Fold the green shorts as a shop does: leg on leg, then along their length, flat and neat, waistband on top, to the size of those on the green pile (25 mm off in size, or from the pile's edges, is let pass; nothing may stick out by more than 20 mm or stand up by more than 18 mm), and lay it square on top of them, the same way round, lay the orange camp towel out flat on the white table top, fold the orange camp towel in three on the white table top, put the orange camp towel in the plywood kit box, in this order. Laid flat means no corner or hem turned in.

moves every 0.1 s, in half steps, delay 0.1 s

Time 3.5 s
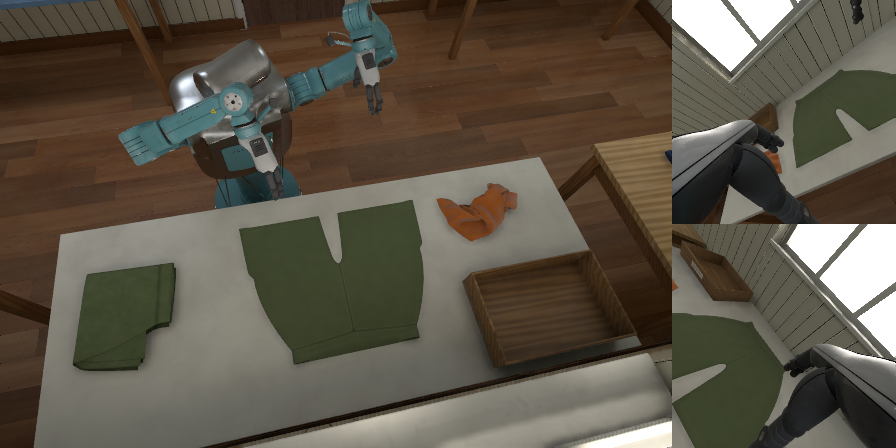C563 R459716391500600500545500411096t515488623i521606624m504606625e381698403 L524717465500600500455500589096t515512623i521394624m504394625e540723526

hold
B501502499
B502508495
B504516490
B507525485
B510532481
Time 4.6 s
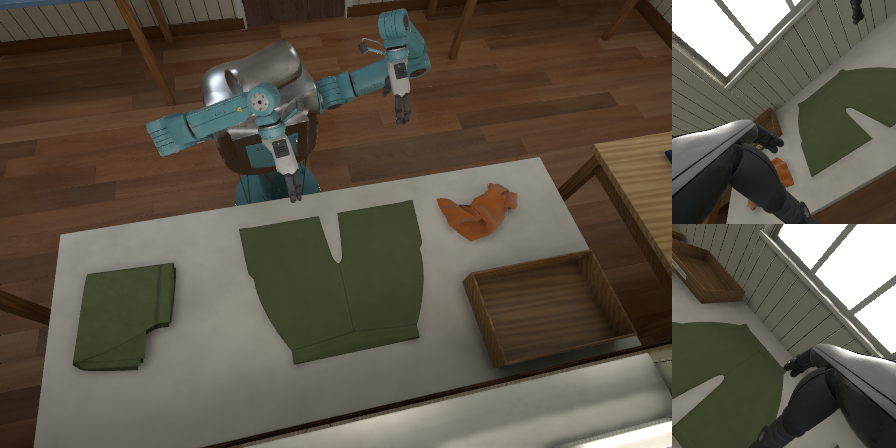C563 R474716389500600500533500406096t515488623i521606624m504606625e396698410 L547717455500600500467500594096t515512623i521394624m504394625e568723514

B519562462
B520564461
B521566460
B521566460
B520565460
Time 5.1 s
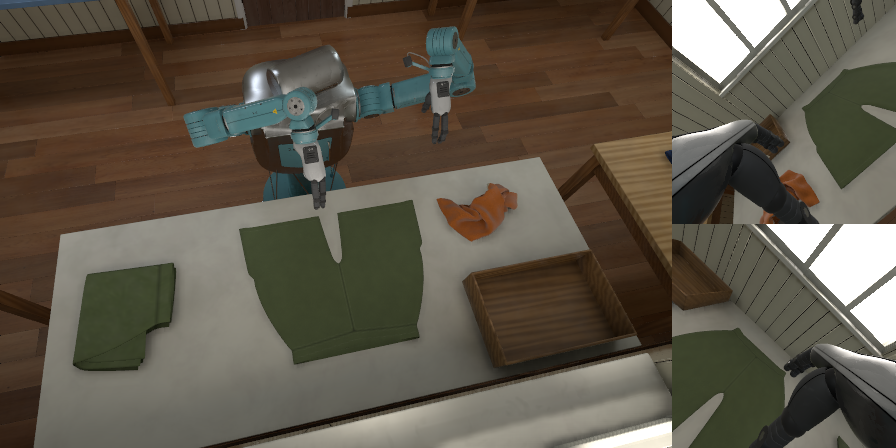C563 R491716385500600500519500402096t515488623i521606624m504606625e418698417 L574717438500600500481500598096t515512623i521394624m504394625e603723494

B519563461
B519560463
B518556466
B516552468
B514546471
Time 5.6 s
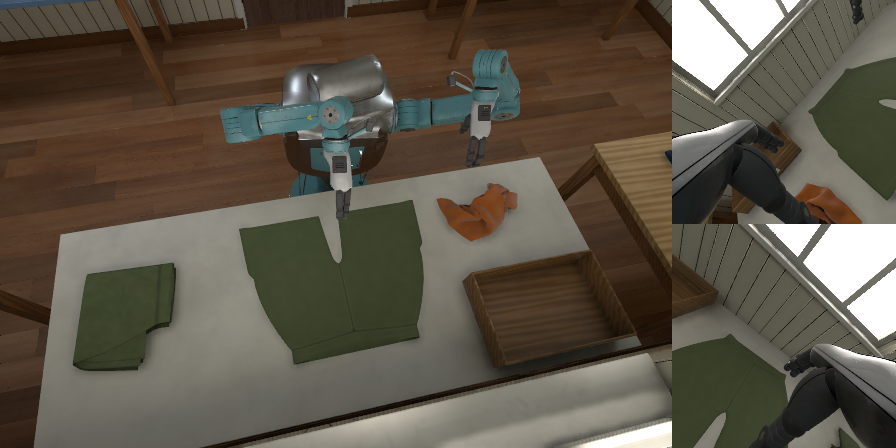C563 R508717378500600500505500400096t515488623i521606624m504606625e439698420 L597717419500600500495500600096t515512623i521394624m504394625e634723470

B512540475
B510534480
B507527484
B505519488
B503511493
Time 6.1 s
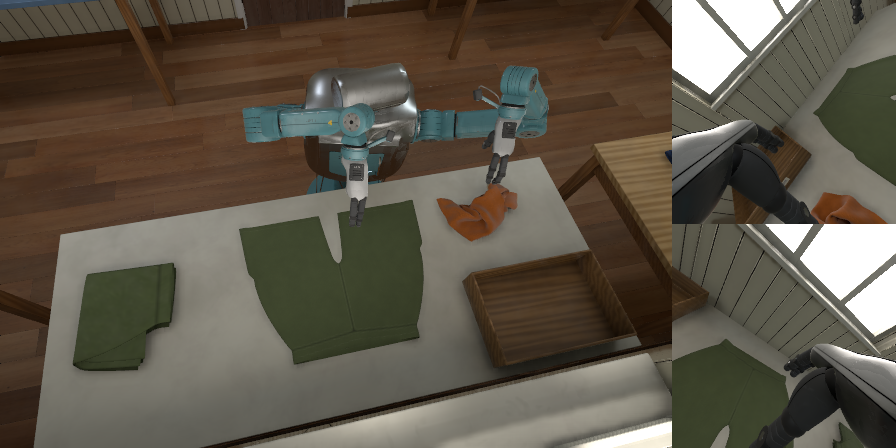C563 R516717373500600500496500400096t515488623i521606624m504606625e453698421 L609717407499600500504500600096t515512623i521394624m504394625e651723453

hold
hold
hold
hold
hold
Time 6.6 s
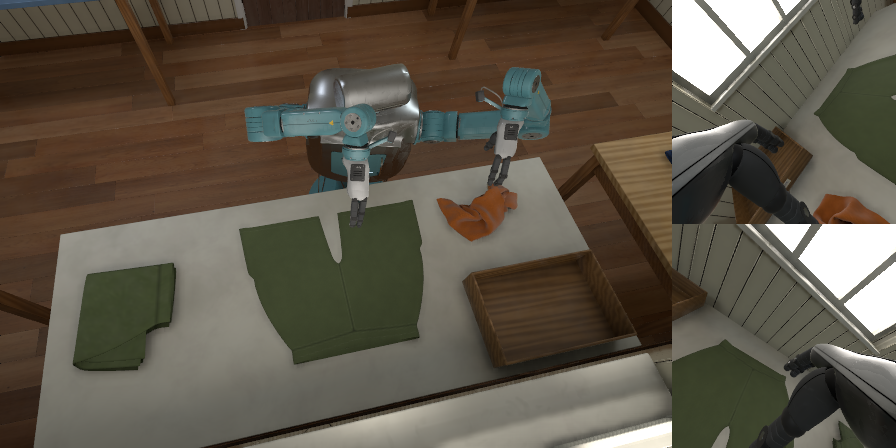C563 R517716373500600500496500400096t515488623i521606624m504606625e455698421 L610717406500600500504500600096t515512623i521394624m504394625e653723450

R502502502500498500500 L498502496500502500500
R504506504500496500500t500501500 L497502490t500499500
R508510506500492500500i500499500m500499500 L495506480500504500500i500501500m500501500e497504484
R510514509500490500500m500498500 L493508474498506498500m500502500e497508478
R513520511500486500500 L490512465498510498500e496510472
R517524515500484500500t500502501i500498501m500497500 L488514457498512498500t500498501i500502501m500502500e495510474
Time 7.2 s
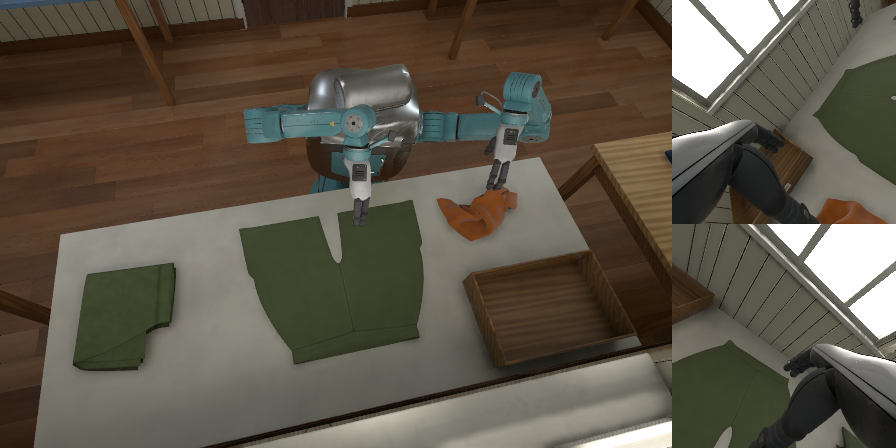C563 R518718374500600500501500400096t515489623i521604624m504606625e454698420 L609718402500600499507501600096t515511623i521396624m504395625e653724448

R521530517500480500500m500498500 L487518449498512498500
R525534519500478500500t500503501i500497501m500497500 L483520443496514498500t500497501i500503501m500503500
R529538524500474500500 L480524435496518498500
R531542526502470500500t500503500m500497500 L478530429496520498500t500497500
R531544528502468500500t500504501i500498500m500499500 L478532427496520496500t500496501i500502500
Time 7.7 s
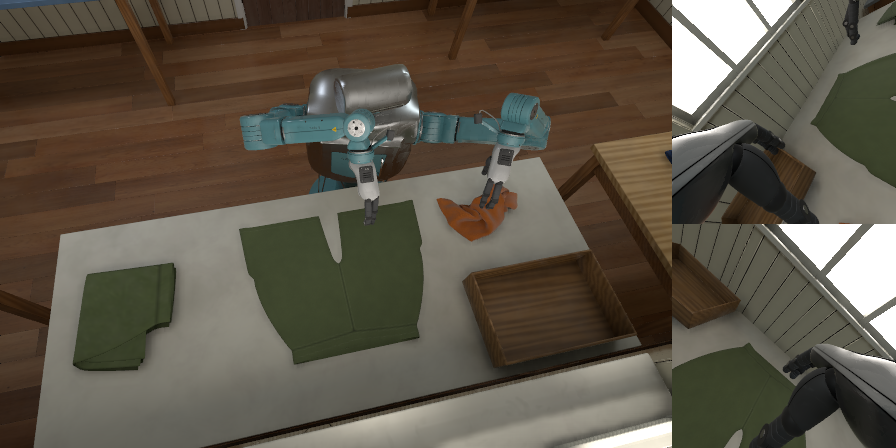C563 R524727379500600499520499402095t515492624i521601626m504602625e451702417 L605723388502600497520502598095t515508624i521399626m504398625e651726441

R533546528500468498500t500511502i500493501m500497500 L476534427496520496500t500489502i500507501m500504500
R533546528500468498500t500502500i500497500m500497500 L476536429496520498500t500498500i500503500
R533546528502468500500t500507501i500497501e499522484 L476538429496520498500t500493501i500504501
R535544528502468500500t500496499i500501499m500498500e503518486 L474538430494522496500t500504499i500499499m500502500
R535544528500468500500t500499500i500499500e505524482 L474538434494522496500t500501500i500501500
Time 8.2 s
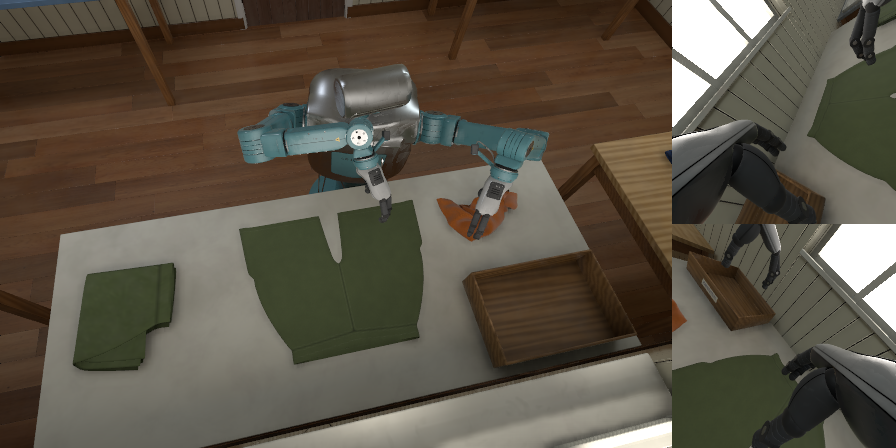C563 R533739386500600500547500412083t515499625i521597626m504598625e450708412 L599732368504600494538504592083t515501625i521403626m504402625e648728432

R533546528500468500500t500509501i500493501m500495500e507528480 L473540436496520498500t500491501i500506501m500505500
R533548528500468500500t500501499i500498499 L473542436496520498500t500499499i500502499
R533546528500468500500t500500499i500499499m500496500 L473542440496520498500i500502499m500504500e482508471
R533544528502468498500t500497499i500500499m500496500 L473542442496520496500t500503498i500500499m500504500
R532546530502468498500t500502499i500497500 L473542444494522496500t500498499i500503500
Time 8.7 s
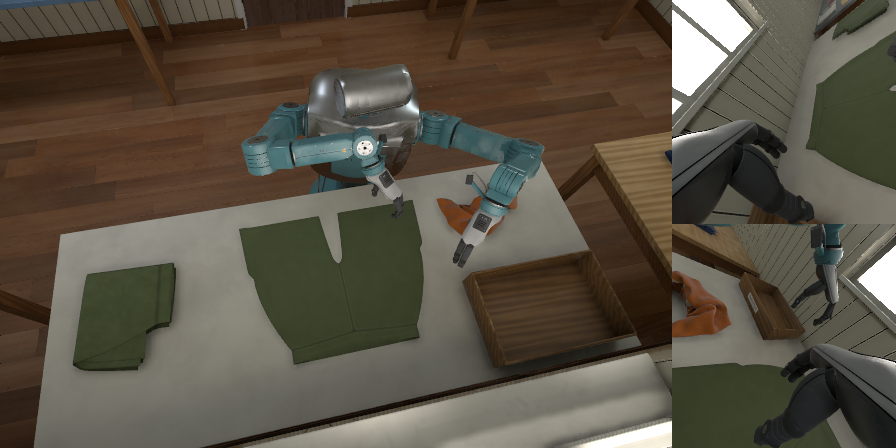C563 R541751393499600499571500429076t515502625i521593626m504593625e452715408 L592742351506599490555505583076t515498625i521408626m504407625e643731423

R533548528500468500500t500502500i500497500m500499500 L471546444494522498500t500493501i500506501m500503500
R535546528500468500500t500513501i500491501m500496500 L471546446496520498500t500482500i500513500m500506499
R535544528500470500500t500502500i500497500m500496500 L471548448496520496500t500496500i500503500m500504500
R533546528500470500500t500502500i500497500 L471550450496520496500t500495500i500501500
R533546528500468500500t500499499i500498499m500496500 L471552450496520498500t500504500i500498500m500502501
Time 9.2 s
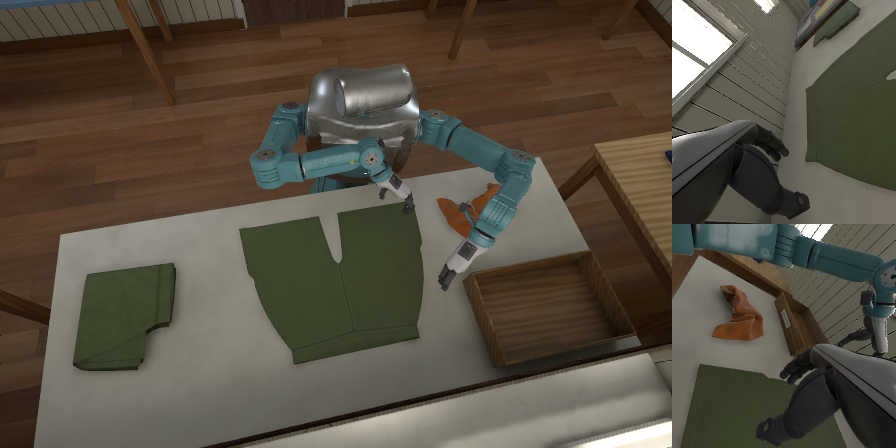C563 R550763401500600500588500453063t515509625i521586626m504588625e457724403 L584754337507599485570505571057t515487625i521417626m504414625e636735414

R533546528502468498500t500502499 L469552452496520498500
R533546528502468498500i500497500m500496500 L469554452494522496500t500500499m500502500e464518468
R533546528500468500500t500503500i500497500m500499500e531528492 L468556454494522496500t500498500
R535546528500468500500t500510500i500492500m500496500 L470560454496520498500t500489499i500506499m500504499
R533544528500468500500t500502500i500498500m500498500 L470558458496520498500t500498500i500504500m500504500
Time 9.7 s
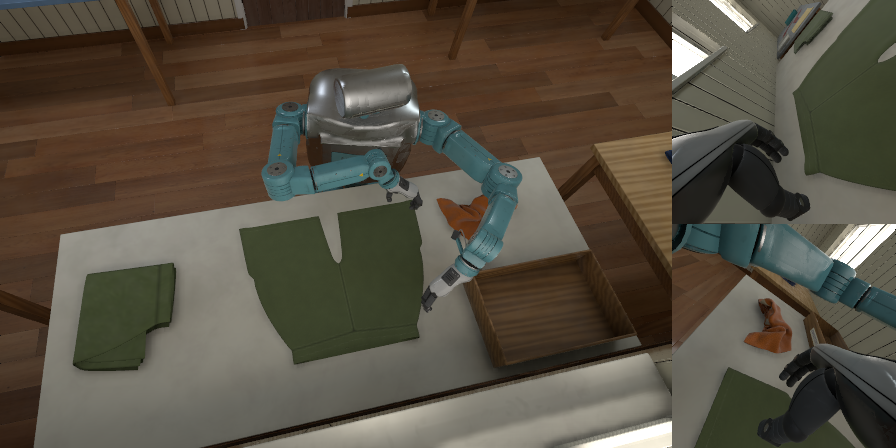C563 R559775408500600500598500480059t515509624i521583625m504583625e464733399 L576769324507598481583505556059t515489624i521415626m504416625e626740405

R531544526500470498500t500504500i500497500m500498500 L470560460496520496500t500497500i500501500m500502500
R529540524500472498500t500512499i500492499m500494499e528520498 L472556464496518496500t500490499i500506500m500505500
R527536523500476500500t500501500i500499500m500499500e528504502 L474550469496516498500t499500500i500501500m499500500
R521530519500480500500t500506500i500496500m500497500e526506501 L477542475496514498500t500495500i500506500m500503500
R519526517500482500500t500496500i500503500e524514501 L481536479496512498500t500505500i500501500
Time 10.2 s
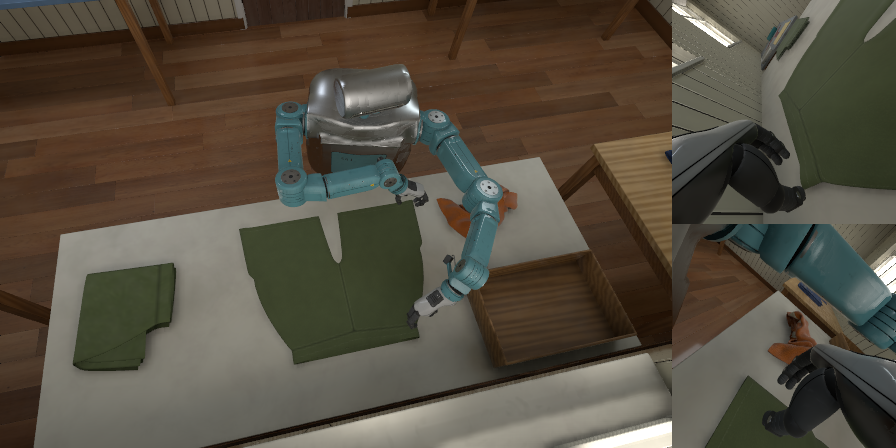C563 R567786415500600500600500507041t515520624i521574625m504578625e472739399 L568784313506597477591504541043t515479624i521422625m504421625e613748397

R515522513500484500500i500502500m500499500 L485532483498508498500t500503500i500501500
R513516511500488500500t500497500i500502500 L489524485498506498500t500503500
R508512506500492500500 L490518491498506498500
R506508504500494500500 L492512494
hold
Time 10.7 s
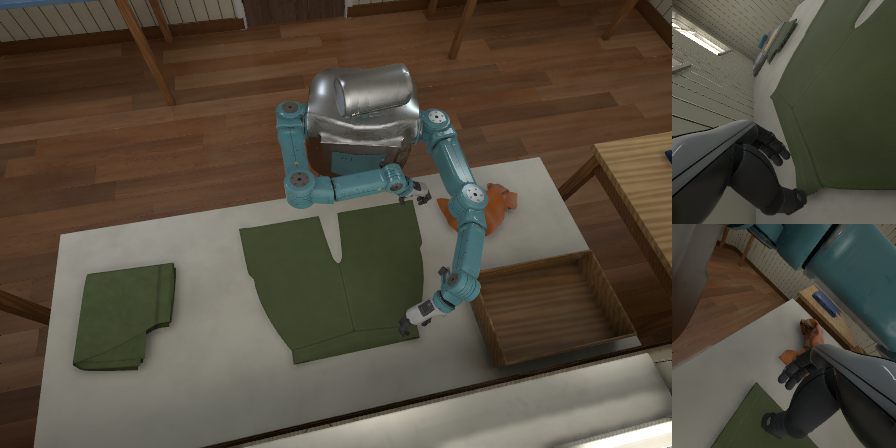C563 R571791418500600500598500520046t515517624i521577625m504578625e477743399 L565791309506597475594503533046t515483624i521423626m504422625e603751394

hold
L502500500
hold
hold
R500504500 L500504500500500502500
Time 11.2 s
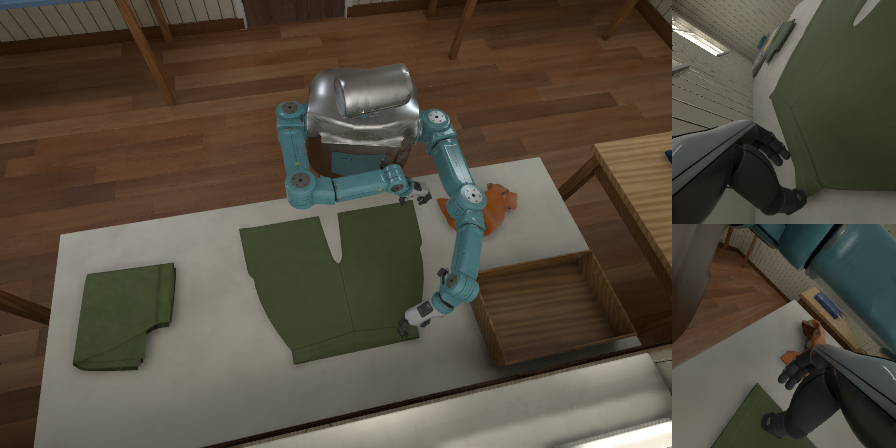C563 R571792419500600500598500521046t515517624i521577625m504578625e478743399 L564792309506597474595503532046t515483624i521423626m504423625e602751394

R500508500 L500508500
R500514500 L500512500500502502500
R500516500 L500516500500502504500
R500518500500500502500 L500518500
R500518500 L502518500498500504500
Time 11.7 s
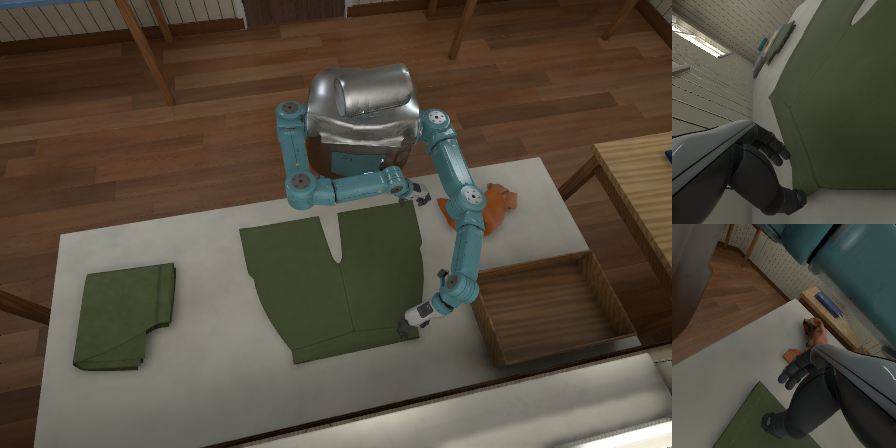C563 R571794418500600500598500521046t515517624i521577625m504578625e478745399 L564794309504597474595505532046t515483624i521423626m504423625e603753394

R500518500 L500516500
R500518500 L500518500498502504500
R500518500500500502500 L498518500
R500518500 L500518500500500504500
R500514500 L500514500
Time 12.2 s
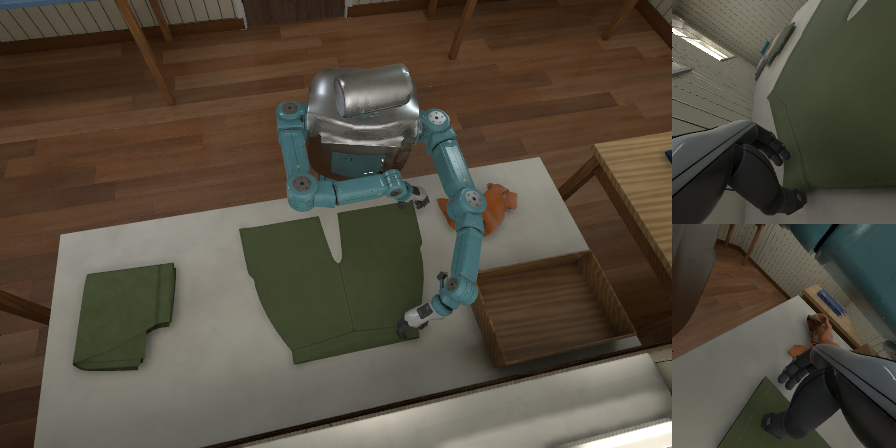C563 R571799418498600500598502521046t515517624i521577625m504578625e478747399 L564799309501596473595508531046t515483624i521423626m504423625e604756395

R500510500 L502510500500500502500
R500506500
hold
L500506498
hold
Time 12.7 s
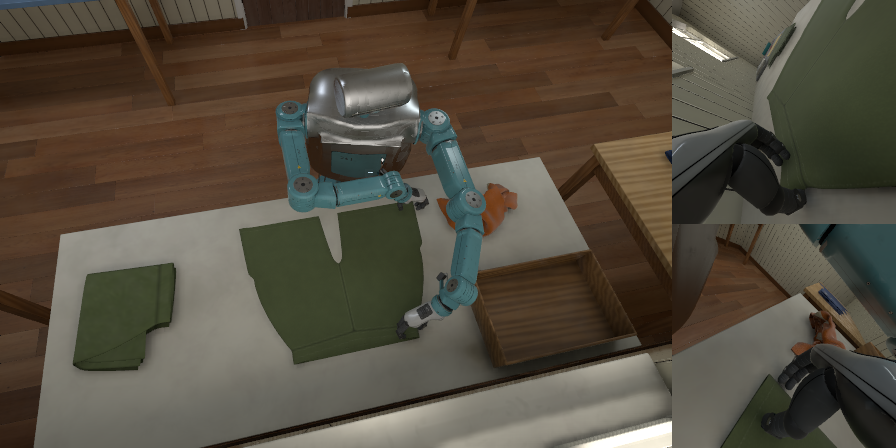C563 R571801419498600500598502521046t515516624i521577625m504578625e479748399 L564800309499596473595510531046t515483624i521423626m504423625e605758395

hold
R500502500
R500504500 L500508500t500501501
hold
R500506500 L500510500
hold
Rt501500501
Ri500501501 Lt501500500
Rm500500501
L502510498t502500500
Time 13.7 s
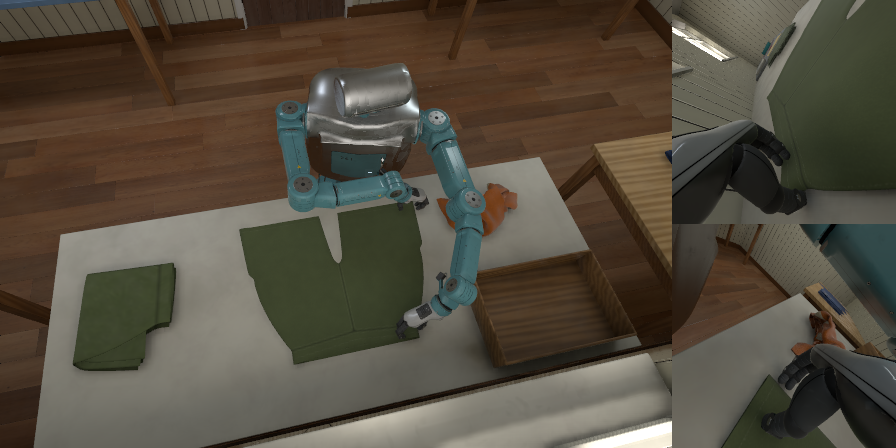C563 R571801419498600500598502521046t514516625i521577625m504578625e479748399 L564800309499596473595509531046t514484625i521423626m504423625e604758395

Ri501501500
hold
Rt501502500i500499500m500497500 Lt501497500i500502500
R498506498i500498500 L500510498t501489499i500507499m500503500
R496506498t501503499i500499499m500499499 L498508498t502479496i500513498m500507499
Rt501510498i500494499m500497499 L496508498t503469491i500519495m500511497
R494504498t502518496i499489498m500495498 L494506498t503472491i499518495m500511497
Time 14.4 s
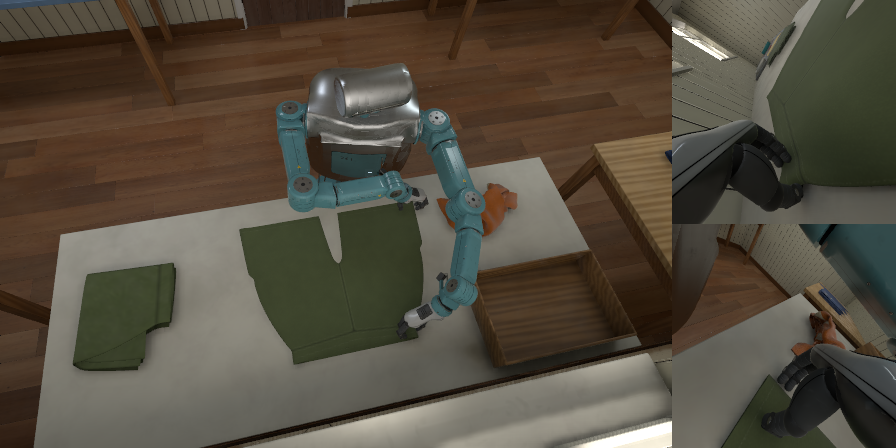C563 R571801419498600500598502521043t515517624i521576625m504575625e479748399 L564801309500596473595509531027t515471623i521432624m504427625e604758395

Rt502527494i499484497m500492498 L494502498t501486495i499512497
R496504500500500500500t503529491i499482495m500490497 Lt499500501i500504500m500503500
R496502498t502522493i500486496m500491498 L496502498t500504503i500502501m500501502
R496502498t502514495i500489497m500492499 L496502498t500503502
R496500500t502508498i500491498 L494502498t500503502m500501501
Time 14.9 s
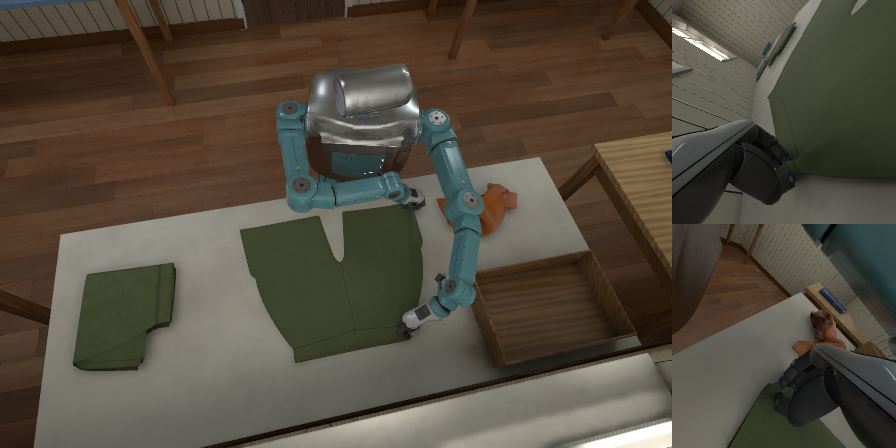C563 R570802418497600500598503521002t516545618i521559622m504563622e477748398 L562801308499596473595510531006t516460621i521441623m504436624e603758395

R496500500t502509497i499489497m500495500 Lm500502500
R494500500t502506499i499491498 L496502498t500502501i500499501m500501500
Rm500497500 L494502498t500497499i500501500m500502500
R496502498t501504499i500492498m500497500 L494502498t501492498i500504499m500503499
R496502498t501506498i500491497m500496500 L496502498t501484494i500509497m500506498
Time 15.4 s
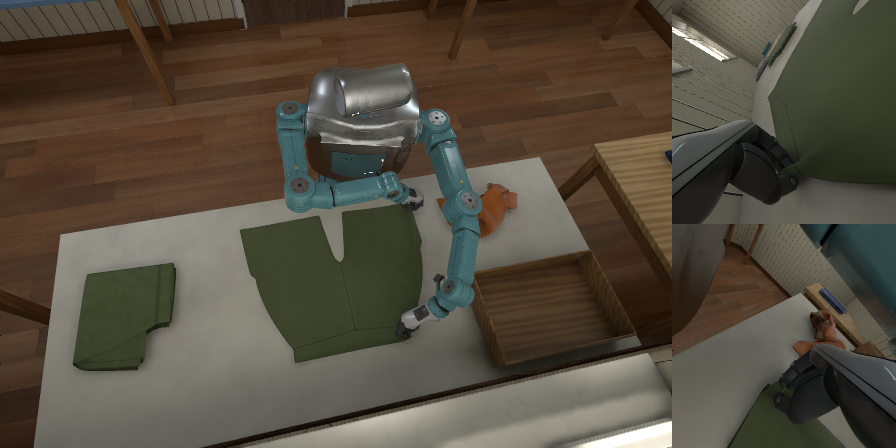C563 R569801418498600500598502521000t515545620i520559624m504560623e476748398 L561801308499596473595510531007t516463622i520443623m504438624e601758394

R494502498t501505499 L496502498t502479491i500513495m500507497
R494504500t502513495i500486495m500494498 L494502498t502480491i500514495m500507498
R494504500t503516493i500484494m500493497
R494504498t503518492i499483493m500492497 L496504498t502480491i499515494m500506498
R494504498 L496504498t502479491m500506498
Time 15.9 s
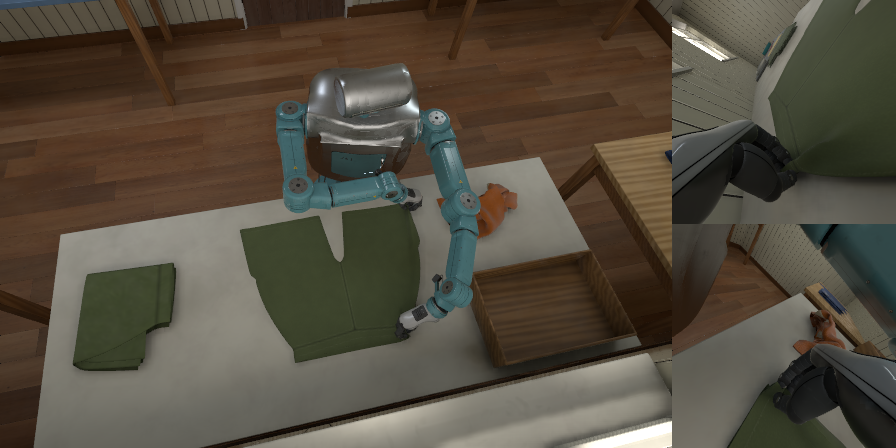C563 R568801418498600500598502521000t515545620i522558624m504558624e475748398 L560801307499596473595510531000t516459621i522444624m504443623e600757394

R494504498t503518491i498482493 L494504498t502478490i498516493m500506498
R494504498t504518491m501492497 L494504498m500506498
L496506498t502478490i497517493m501507498
Rt504519491i500481492m501492497
R498504500t504520491 Lt502477490
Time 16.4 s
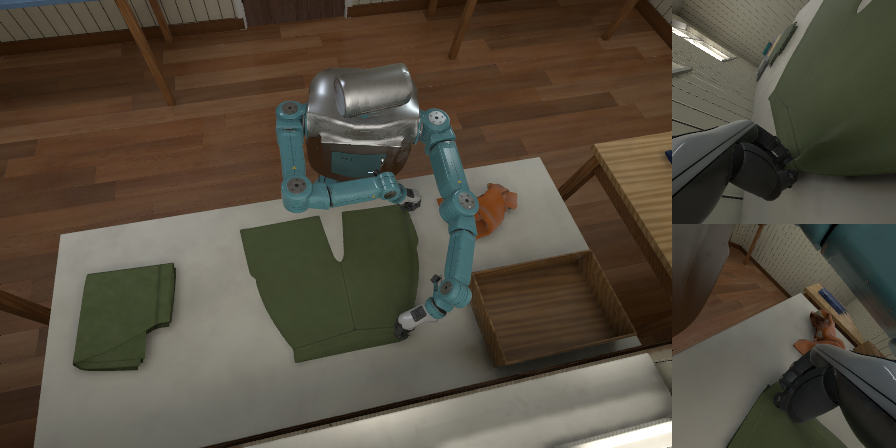C563 R567801418498600500598502521000t514545621i520558625m504557624e474748398 L559801307499596473595510531000t517458622i522444624m504445623e599757394

Lt502477489i498518492m500506497
Rt504520490m501491496 Lt502476489
Rt504520490i499480491 Lm500507497
hold
Li495518492
Li495519492
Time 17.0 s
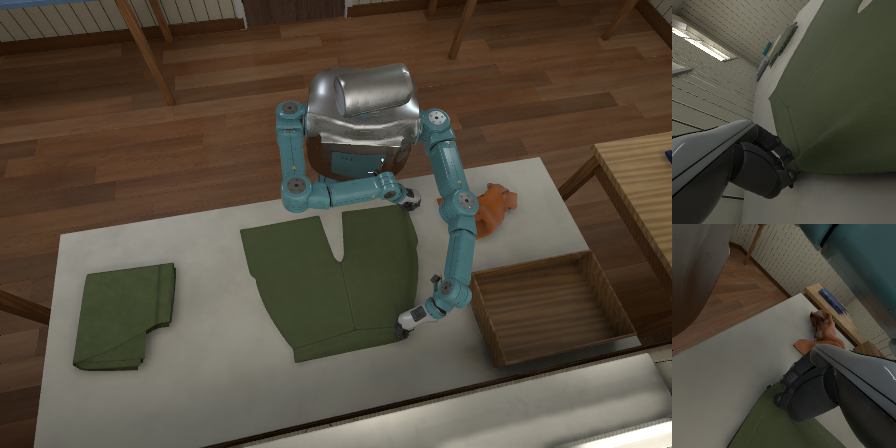C563 R567801418498600500598502521000t513545621i518558625m504557624e474748398 L559800307499596473595510531000t517457622i525444624m504446623e599757394

hold
L500506498
Lt504476488i500520491m501506497
hold
hold
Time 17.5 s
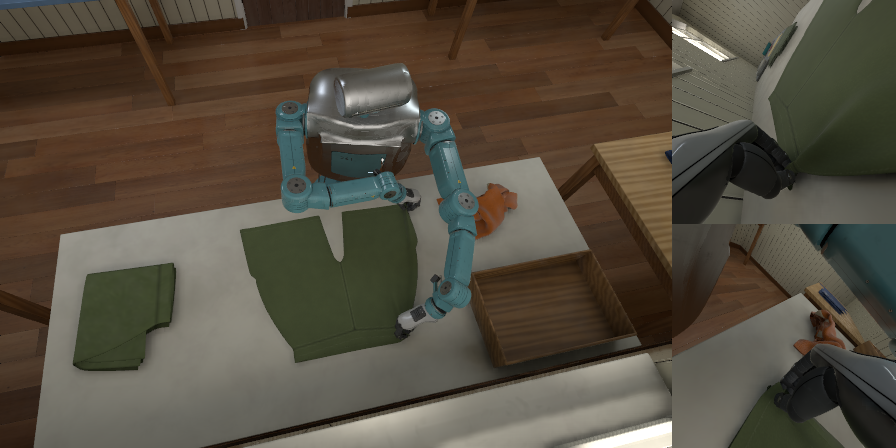C563 R567801418498600500598502521000t513545621i518558625m504557624e474748398 L559801307499596473595510531000t514457622i518443625m504447623e598757394

R498500498 L500502498
R498494498e500488500 L500498500
R498486498 L498494500
R496476500 L500488498
R494466500 L498482498t503482492i503517493m500504498
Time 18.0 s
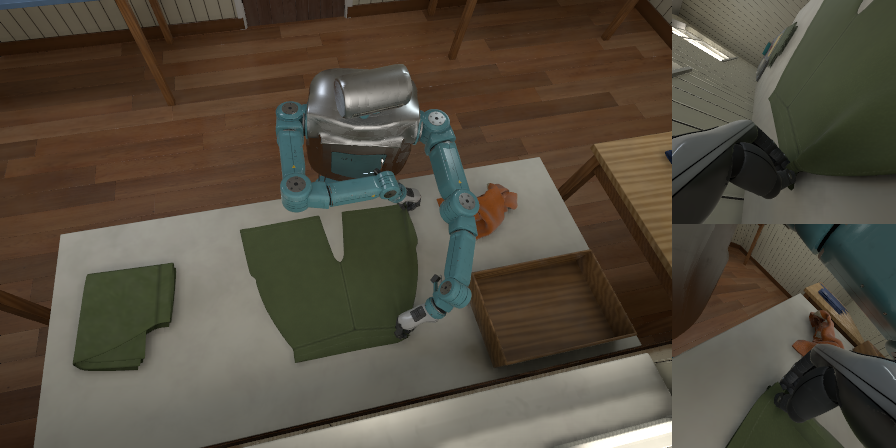C563 R566799417498600500598502521000t513545621i517558625m504557624e474747398 L559800307499596473595510531000t514457622i517443625m504447623e599757393

R490460497 L496478500t502489496i504512496m500501499
R488458497 L496478500t502491497i503510497m500501500
R484456497 L496478498
R482456497500500498500 L494480498498500498500
R480458495502500494500 L494482500498500496500i499510496
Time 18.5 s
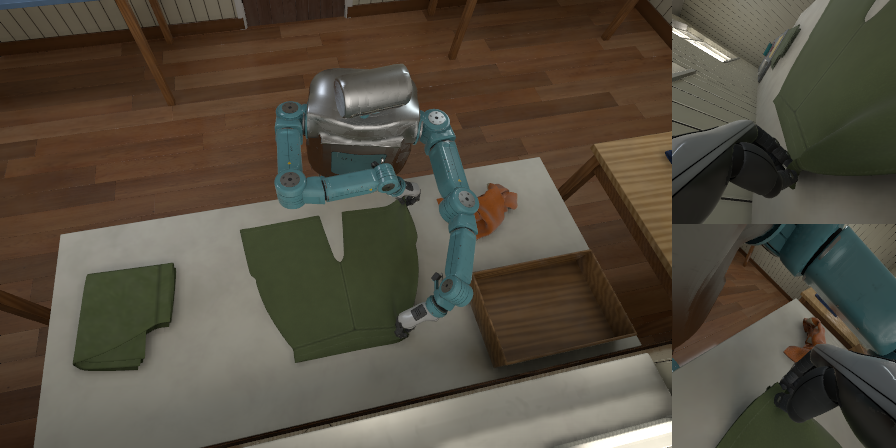C563 R563788417498600500598502521000t513545621i517558625m504557624e471742398 L558794307499596473595510531000t517458623i521443625m504446624e598754393

R478460493504500494500 L494482500498500494500
R474460493504500494500e464488502 L492482500496500492500
R470458494504500492500 L490484499497500490500
R466458494504500492500 L490484499497500490500
R462462492504498492500 L488486497497500490500
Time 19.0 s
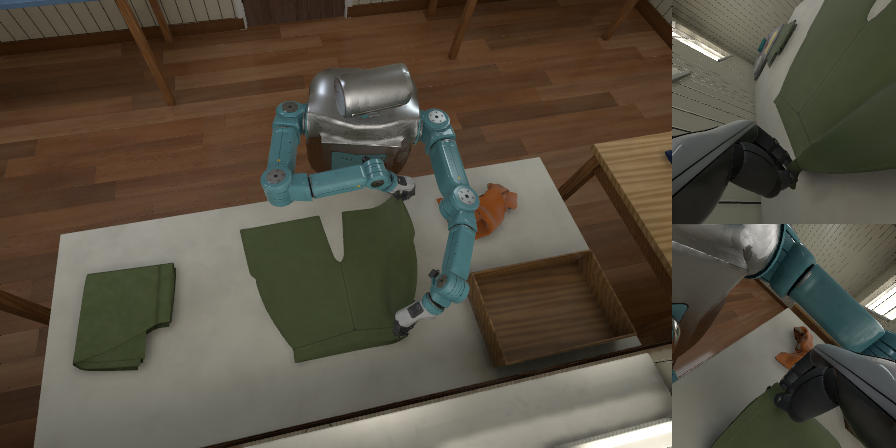C563 R557777415505600503598495521000t513545621i517558625m504557624e462739398 L556789307506595470595504531000t517458623i521443625m504446624e597751393

R460462490504498492500 L488486497497500490500
R457462490504500494500 L488486499499498490500
R455462490504500494500 L486486499496498492500
R455464490504500494500 L486488497496500492500
R455468490504500492500 L486490497497500490500
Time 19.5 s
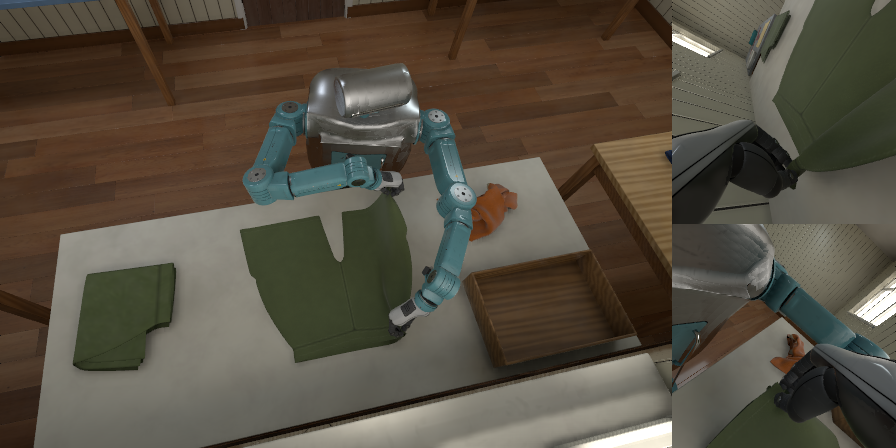C563 R546767413511599506597488521000t513545621i517558625m504557624e449740400 L553786306514593467595496531000t517459623i521443625m504446624e593747393

R458472490502500494500 L488492499498500492500
R466478492502500496500e465498510 L490494499498500494500
R476484495 L494496498e492490500
R484490495502500498500 L496498498500500496500e492490502
R492494498 Le496494502
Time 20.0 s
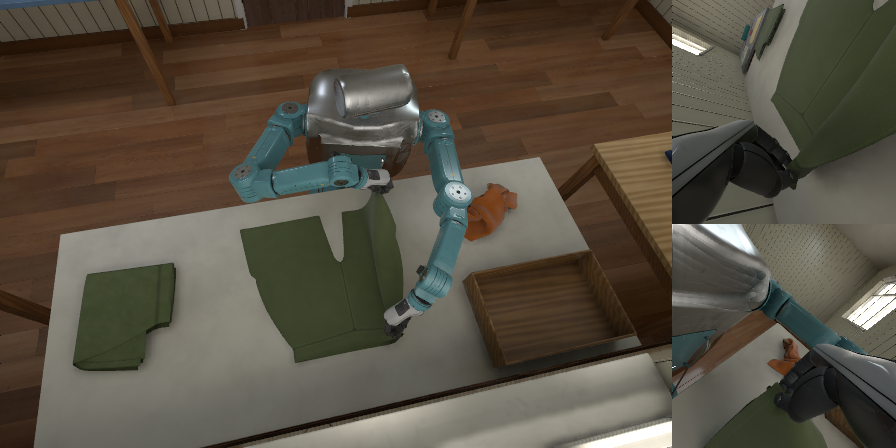C563 R537761411515598508596483520000t513545621i517558625m504557624e439741402 L551784305520592466595491531000t517459623i521443625m504446624e590745392

L498500500500500500500
R500500500 L500500500
hold
hold
hold
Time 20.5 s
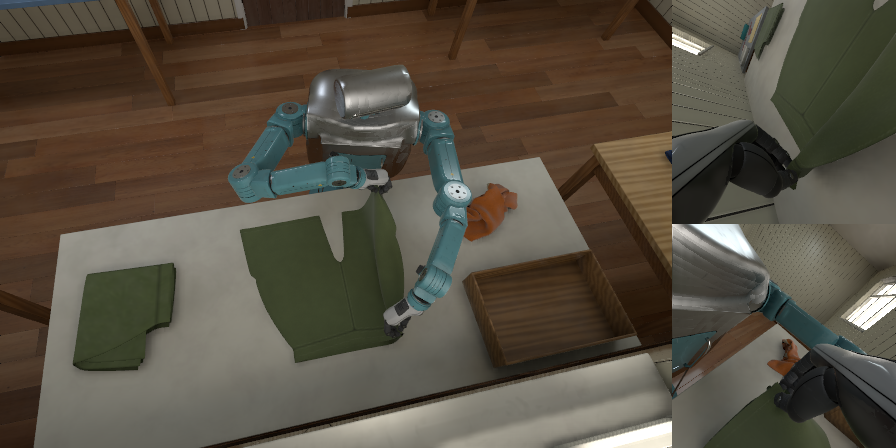C563 R536760411516598509596482520000t513545621i517558625m504557624e438741403 L551784305520592466594491531000t517459623i521443625m504446624e589744392

hold
hold
hold
hold
hold
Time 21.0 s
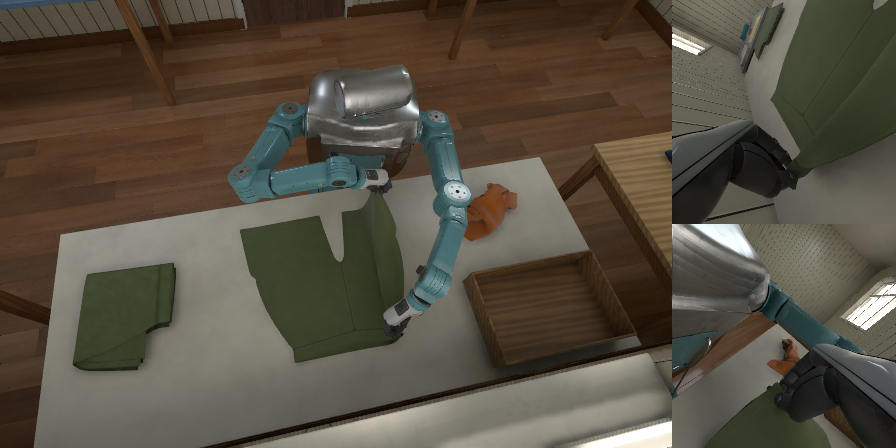C563 R536760411516598509596483520000t513545621i517558625m504557624e438741403 L551784305520592466594491531000t517459623i521443625m504446624e589744392

hold
hold
hold
B500499500
B501494500
B504483500
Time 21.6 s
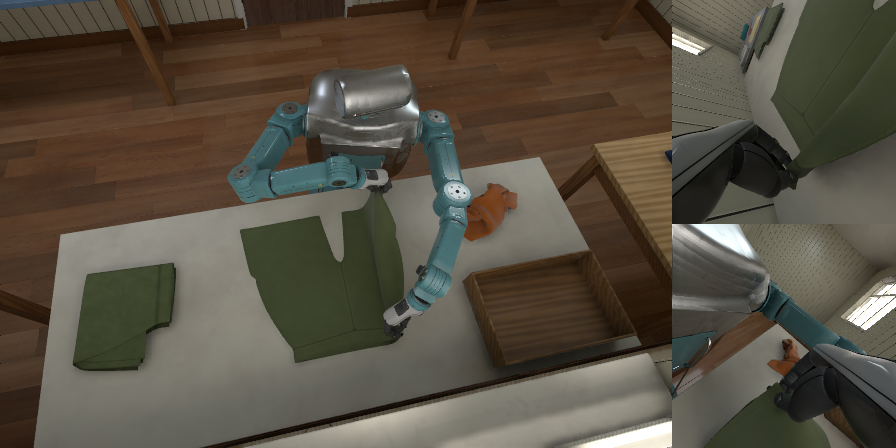C563 R536760411516598509596483520000t513545621i517558625m504557624e438741403 L551784305520592466595491531000t517459623i521443625m504446624e589744392

B508471501
B510460501
B512451501
B514444501
B515440500
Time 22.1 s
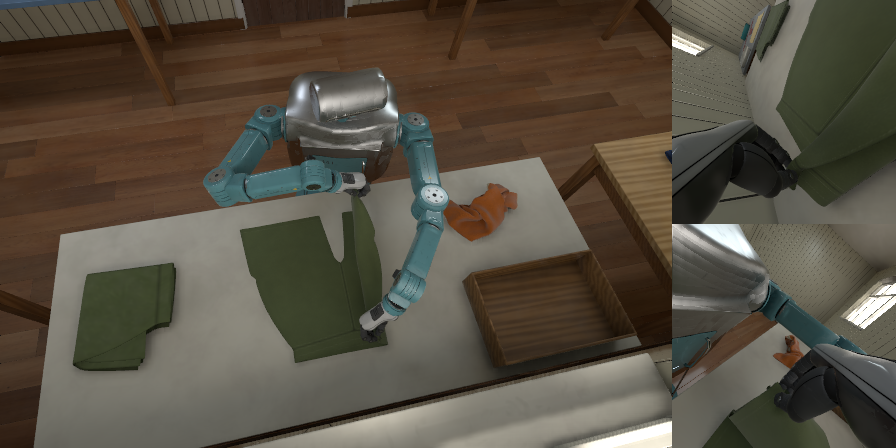C563 R516760407516598509596483521000t513545621i517558625m504557624e421741399 L531784301520592466594491532000t517459623i521443625m504446624e572744389

B515440500
B515443501
B513448501
B511455501
B509464501
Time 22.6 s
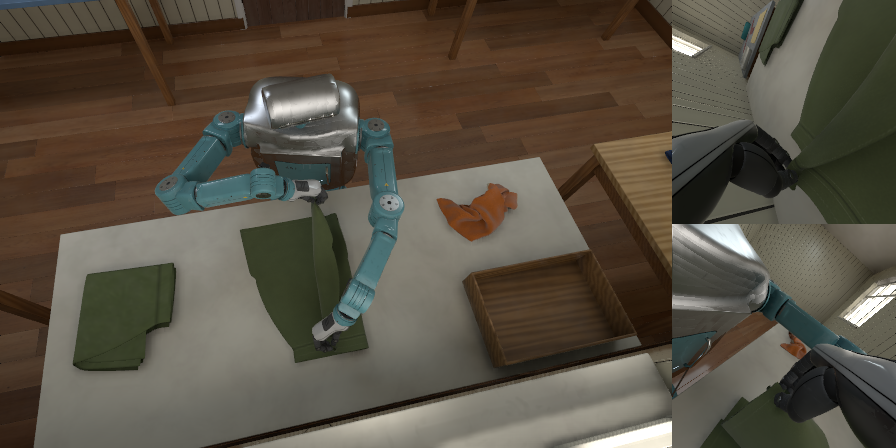C563 R484760400516598509596482521000t513545621i517558625m504557624e389741392 L499784295520592466594491532000t517459623i521443625m504446624e540744382

B506475500
B503488500
hold
hold
hold
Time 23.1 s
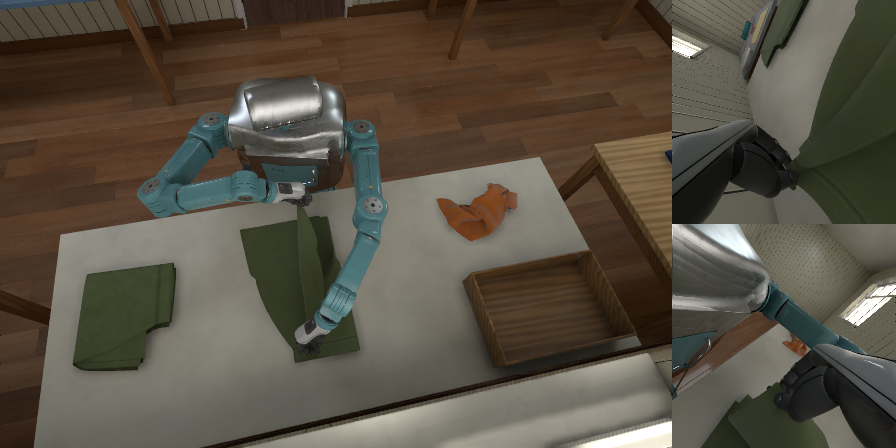C563 R475760398516598509596482521000t513545621i517558625m504557624e377741389 L490784293520592466594491532000t517459623i521443625m504446624e528744380

hold
hold
hold
hold
hold
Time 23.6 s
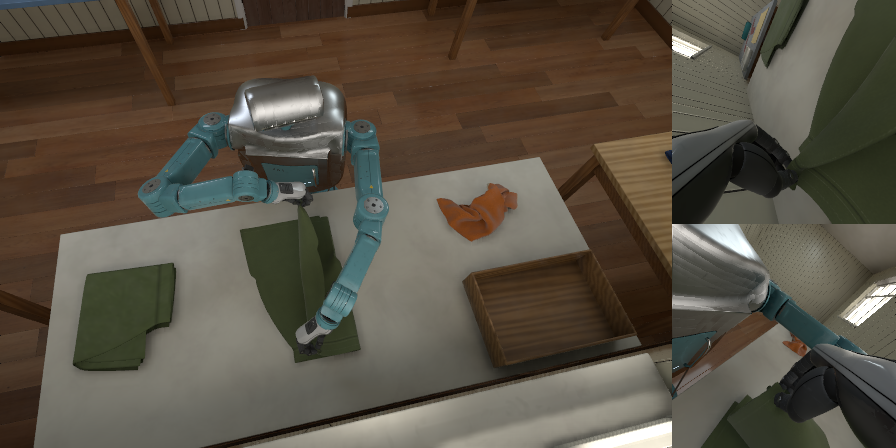C563 R475760398516598509596483521000t513545621i517558625m504557624e377741389 L490784293520592466594491532000t517459623i521443625m504446624e528744380

hold
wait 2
R494500500
R488500497
R482500495 L498500500
R474500495
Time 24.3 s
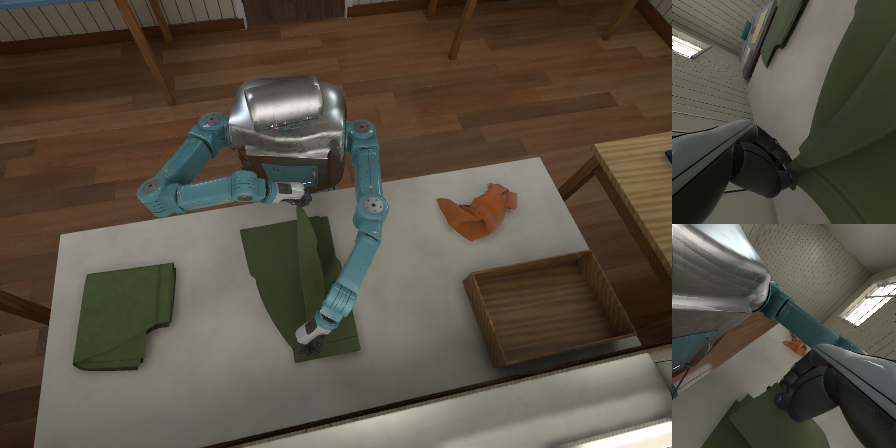C563 R474760398516598509596483521000t513545621i517558625m504557624e376742390 L490784293520592466594491532000t517459623i521443625m504446624e528744380

R466500492 L496500500
R458500490 L496500500
R453500489 L496502500
R451500489 L496502500
R451500489 L494502500
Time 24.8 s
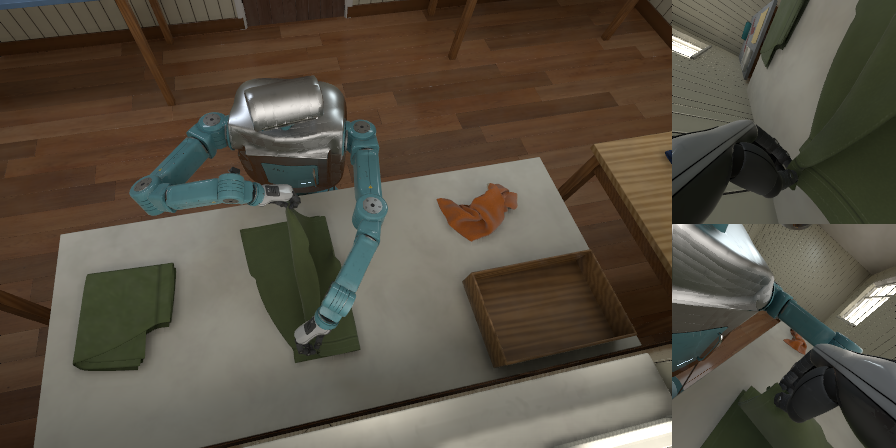C563 R464761396516598509596482521000t513545621i517558625m504557624e369745393 L490784293520592466594491532000t517459623i521443625m504446624e528744380

R451500489e463506522 L494502500
R453506489e463506524 L494504500
R455512490 L494504500
R455524490 L494504500
R455536490 L494504500
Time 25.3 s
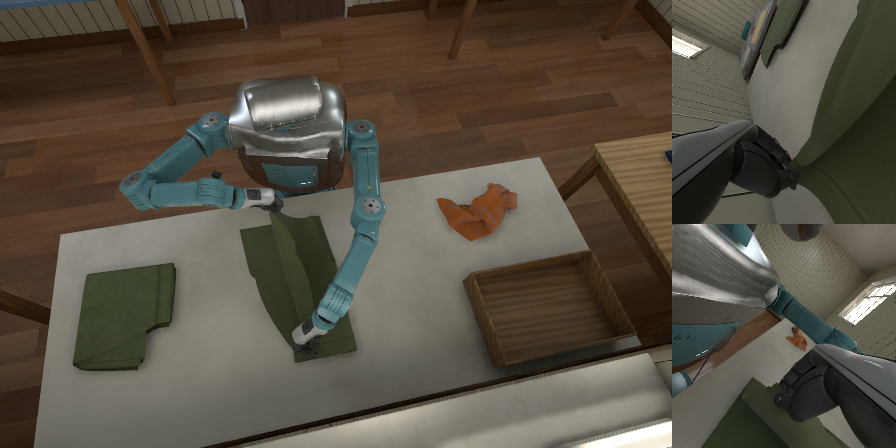C563 R452762393516598509596482521000t513545621i517558625m504557624e359748399 L488785293520592466594491532000t517459623i521443625m504446624e526745380

R458546490 L494504498
R460554492 L494506500498500498500
R462556492 L494510500494502496500
R466556492 L494514500492502494500
R470552492502500498500 L492518500492502496500
